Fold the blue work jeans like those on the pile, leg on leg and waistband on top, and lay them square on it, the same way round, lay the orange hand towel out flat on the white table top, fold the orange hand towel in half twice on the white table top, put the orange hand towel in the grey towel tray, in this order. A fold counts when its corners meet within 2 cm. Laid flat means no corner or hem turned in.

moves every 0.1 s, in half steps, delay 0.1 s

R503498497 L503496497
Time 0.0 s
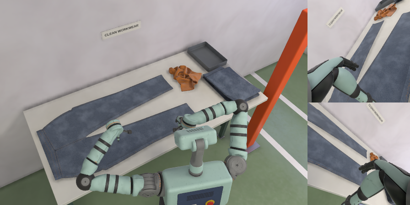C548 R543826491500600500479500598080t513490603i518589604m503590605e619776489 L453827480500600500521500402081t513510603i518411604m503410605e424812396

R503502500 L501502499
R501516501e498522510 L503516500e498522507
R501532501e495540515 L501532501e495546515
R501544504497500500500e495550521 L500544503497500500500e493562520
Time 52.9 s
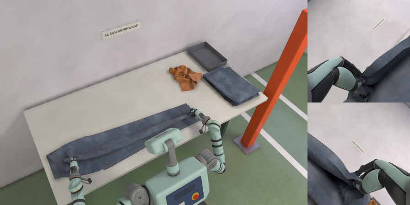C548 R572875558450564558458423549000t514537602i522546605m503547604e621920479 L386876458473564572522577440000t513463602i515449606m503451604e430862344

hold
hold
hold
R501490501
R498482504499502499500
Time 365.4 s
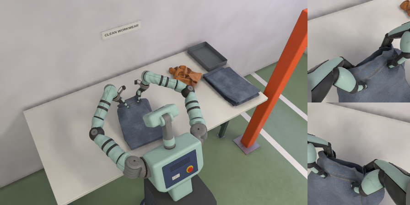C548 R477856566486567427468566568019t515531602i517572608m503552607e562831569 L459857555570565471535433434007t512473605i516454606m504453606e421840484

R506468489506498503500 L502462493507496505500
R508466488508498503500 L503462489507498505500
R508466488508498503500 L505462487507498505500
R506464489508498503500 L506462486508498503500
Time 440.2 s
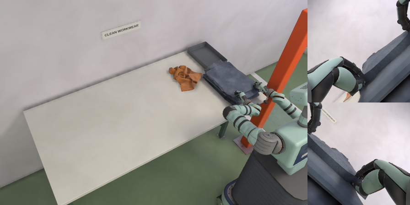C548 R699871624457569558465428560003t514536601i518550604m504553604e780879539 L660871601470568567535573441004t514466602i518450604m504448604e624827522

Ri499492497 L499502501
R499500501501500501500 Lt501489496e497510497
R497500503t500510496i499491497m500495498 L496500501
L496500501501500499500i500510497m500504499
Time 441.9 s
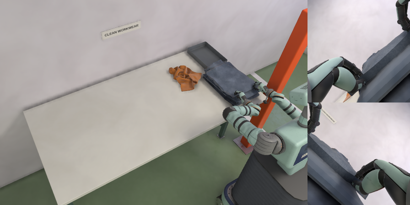C548 R699871625456568559465427559002t514536602i518549604m503551604e779880540 L660871602470568567535573441004t513466602i517451604m503450604e624829521

R499494499493500495500 L497494500493500495500
R499492499490500495500 L499490499492500494500t501487495
R500488497489500494500 L500488497489500494500
R502486496488500492500 L500488494488500492500
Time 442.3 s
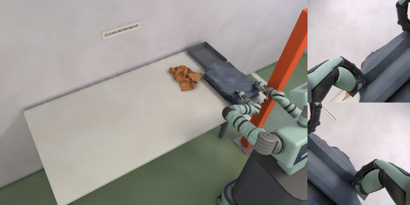C548 R698870625459573555463432563001t514536602i518549604m503551604e780878542 L660870602473572563537569437003t513466602i517451604m503450604e623827521

R502488493488500492500 L502488493486500491500i500511496
R503488492488500492500 L503488492488500492500
R505486490488500492500 L503488489488500492500e496482501
R506488486488500492500 L505488487488500492500
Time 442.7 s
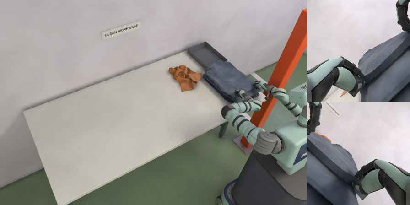C548 R699868624463580547459440569001t514536602i518549604m503550604e781876547 L661869601477580556541560431002t513465603i517451604m503451604e621825521

R506490486489500494500 L506490486489500494500
R506490486492500494500 L508490485490500495500
R505492487493500495500 L505492487493500495500
R505494490494500497500 L502494490494500497500
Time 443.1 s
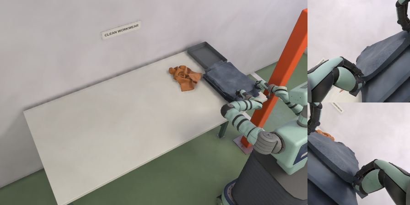C548 R701867621467585541456448573001t514536602i518549604m503550604e781874549 L662867599481585549544552426002t513466603i517451604m503451604e620822521

R502494493 L502496493
hold
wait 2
R502496493 L503496492
R506496489 L505494487
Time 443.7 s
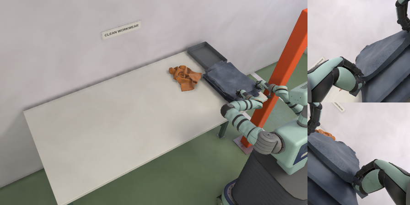C548 R701867621468586539456450574001t514536602i518549604m503550604e781874550 L663867598482586547544550425002t513466603i517451604m503451604e619822521

R509496483 L506494483
R509496481 L508496479
R509496481 L509498481
R508498482503500500500 L508498482503500500500e503504500
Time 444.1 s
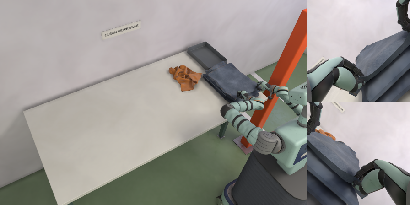C548 R703867618468586539456450574001t514536602i518549604m503550604e783874548 L664867595482586547544550425002t513466603i517451604m503451604e619823520

R505500487506500503500 L505500487507500502500e504504502
R502500493507500505500 L502502493510500505500
R500502497510500505500 L500502494508500506500
R500502497510500505500 L500500497507500505500
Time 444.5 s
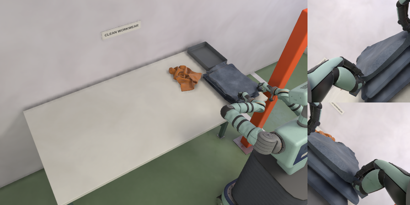C548 R704868616466584542457446572001t514536602i518549604m503550604e785875544 L665868593480584551543554428002t513466603i517451604m503451604e620824520

R500502497508500506500 L500502497507500505500
R500502497508500506500 L499502496510500505500t501487495
R500502497508500503500 L499504496510500505500
R499502499508500503500 L499504499508500506500
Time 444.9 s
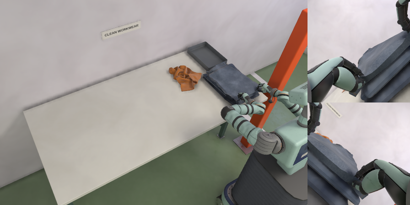C548 R704869616463579548459440569001t514536602i518549604m503550604e786877541 L665869594477579556541560431002t513465603i517451605m503451604e621827520

R497504500508500506500 L497502500508498506500m500504499
R499504499508500506500 L497502500508500503500
R499502499508500503500 L499504499508500503500
R497502500506500503500 L499504499507500505500i499512496
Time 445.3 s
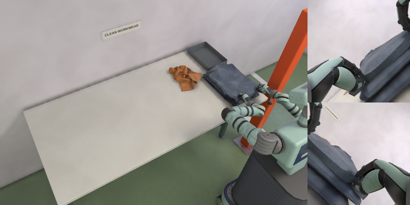C548 R703870617460575553462434565001t514536602i518549604m503550604e785879537 L665870594474575561538566435001t513465603i517451605m503452604e622829520

R497502500506500503500 L497502500e502516496
L497500500503500500500e499518493
L497500500503500500500t502486494m501504499e500510497
hold
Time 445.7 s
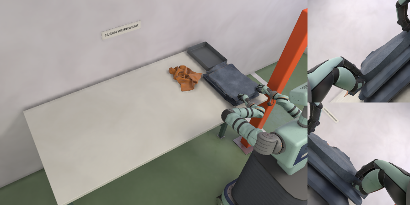C548 R703870617459572556463431562001t514536602i518549604m503550604e785879535 L665870594473572564537569438001t513466603i517451605m503452604e622832519

R500498500
hold
Lt502487495i500511496
L499498499t501490496i501509497m500502499
R500496497i499490497 L499496496t501491497i501508497
R502494496t500507498i499493498m500497499 L499494496t500494498i500506498m500501500
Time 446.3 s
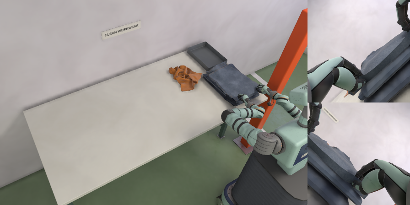C548 R703870617459572556463431562001t514536602i518549604m503550604e785879535 L665871594472572564537570438001t513466603i517452605m504452604e622833519

R502494496t499497501i499499500m500501500 Lt499501500i500501499m500498500
R502494496t499491502i500504501m500503501 L502494496t499508501i500496500m500495501
R500494494t499490502 Lt499507501i500497500m499496501
R500492494t499488502i500507501m500505501 L500494494t499510501i500492501m499493501
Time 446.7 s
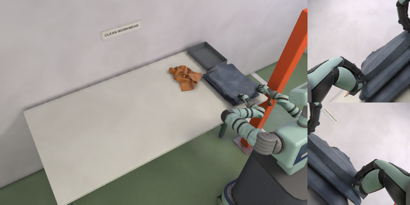C548 R704870616459572556463431562005t514532603i517550605m503551605e785879535 L665870594472572564537569438006t513469604i518451605m504450604e622833519

Rt499495500i500503500m500502500 L500492494t500505500i500497500m500497500
R502494496t500495500i500505500m500505500 L500494494t500509500i500494500m500495500
R500492494t500499500i500501500m500501500 L502494496t500502500i500499500m500499500
R500492494t500495500i500505500m500505500 L502492496t500505500i500494500m500495500
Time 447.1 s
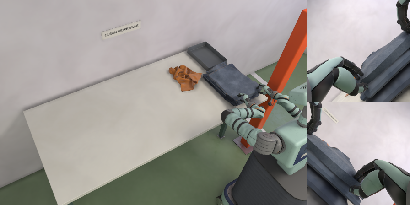C548 R704869616459572556463431562019t513523604i518555605m503555605e786879535 L665869593473572564537569438020t513477604i518445605m503445605e621833519

Rm500504500 L500492494i500496500
R500496497 Lm500496500
hold
R500496497
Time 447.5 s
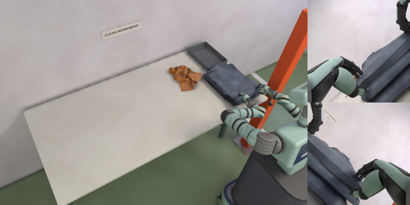C548 R704869615459572556463431562029t512518604i518560606m503560605e786879535 L665869593473572564537569438030t512482604i518440605m503440605e621833519

hold
R500494497 L500496497
R500488494499500499500 L502490493497500500500
R502482490496500498500 L503482492494500497500
R502474487492500497500 L503474489493500495500
R502466487489500494500 L502466487489500494500t500499500
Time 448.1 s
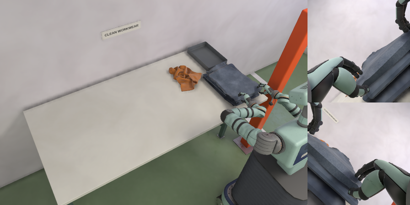C548 R704867615459573555462432563029t512518604i518560606m503560605e786879536 L666867592473573562537568437030t512482604i518440605m503439605e621832518

R498460491486500491500t500501500m500499500 L498460491486498491500i500501500m500501500e489474502
R492456497482498489500i500499500m501500500 L494458497485498489500t500498500i500502500m500502500
R487456501481498488500m500499500 L492458500482498489500t500496500i500503500m500501500
R483456505481498488500t500502500i500498500m500498500 L486458502482498489500t500498500i500502500m500502500
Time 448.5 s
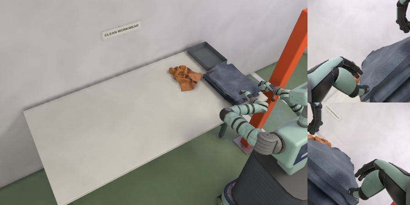C548 R704861613463580548459440569029t512519604i518560606m503560605e785876545 L666860590477580556541560432029t513481604i518440605m503440605e618828519

R476458509482498489500t500504499i500497499m500499499 L478458506482498489500t500497500i500502500m500501500
R471460513484498488500t500502500i500498500m500498500 L476460509482498489500t501493499i500505499m500503500
R469464517485498489500t500503500i500497500m500499500 L476464509483498491500t500499500i500501500m500501500e487464498
R472470517486498491500t501507499i500495499m500498500 L474470510486498491500t500496499i500503499m500502499e487468498
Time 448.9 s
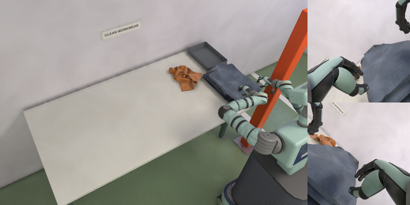C548 R699851615471590533453456576024t513521604i518557605m504559605e775869559 L662851592484589542548544424022t513477604i518444605m503442605e615822518

R477476513489498494500t500501500i500499500m499500500 L480476510490498492500t499503500i500498500m500501500
R481482509493498495500t500499500i500501500m500499500 L485484508493498495500
R490488504 L491488502t500503501i500498501m500500501
hold
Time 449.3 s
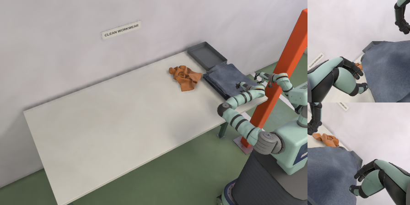C548 R694847619475594525449466579019t513524604i518555605m503557605e768863568 L658847594489593534551535421020t513477604i518444605m503444605e613816518

hold
hold
hold
hold
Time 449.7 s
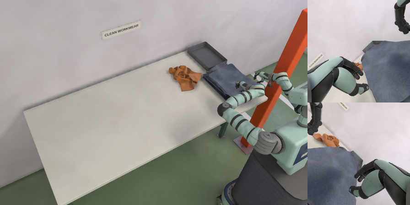C548 R694846619476594525449466579021t513523604i518556605m504557605e767863568 L657846594489593534551535421022t513478605i518443606m503443606e613816518

B503501500
B511505500
B522510500
B532514500
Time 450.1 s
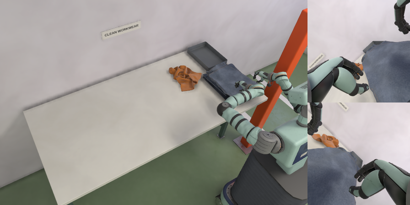C548 R692846620475593525449465579021t513523604i518556605m504557605e765863570 L655846596488593534551535421022t513478605i518443606m503443606e611816519

B542518501
B549522501
B554524501
B556524501
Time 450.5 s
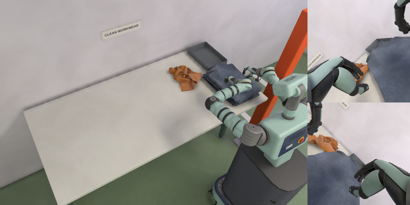C548 R673847634476594525449466579021t513523604i518556605m504557605e749863581 L636847609489594534551534421022t513478605i518443606m503443606e595816530

B555524501
B552523501
B547521501
B540517500
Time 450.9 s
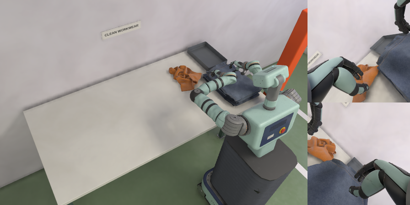C548 R651847649476594525448466579021t513523604i518556605m504557605e728863597 L615847624489594534551534421022t513478605i518443606m503443606e573816546

B530513500
B519508501
hold
L507494493
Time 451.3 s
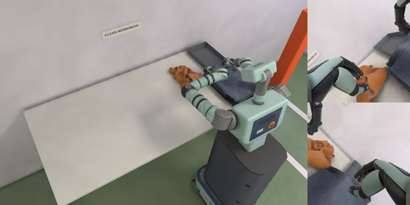C548 R640847657476594525448466578021t513523604i518556605m504557605e715863606 L604847632489594534552534422022t513478605i518443606m503443606e561816554

hold
hold
L494502503499500499500
hold
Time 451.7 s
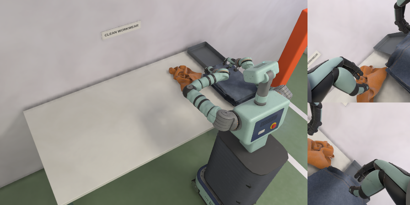C548 R642846656475594525448465578021t513523604i518556605m504557605e715863606 L605846631488593534551535422022t513478605i518443606m503443606e561816554

hold
hold
hold
hold
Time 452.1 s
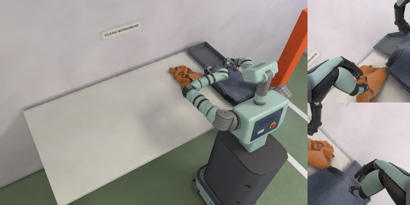C548 R641846656475594525448466578021t513523604i518556605m504557605e715863606 L605847631489594533552534421022t513478605i518443606m503443606e561816554

R500486497496500498500 L499492499499500499500
R502474496494500497500 L500486500496500496500
R503466494490500495500 L503480503492502494500
R504458496486498494500 L507478505490502492500
